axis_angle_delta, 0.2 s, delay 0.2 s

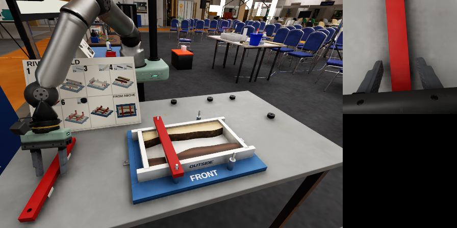R 680 -301 28, 44 -5 -90, -13 -99 0, 54. Base. Camera 1080 -55 437, -81 24 -53, 27 96 3

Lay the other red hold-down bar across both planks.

position: 0.0 0.0 -0.9; rotation: -0.17 -0.85 -0.50 0.1
base: 0.0 0.0 0.0
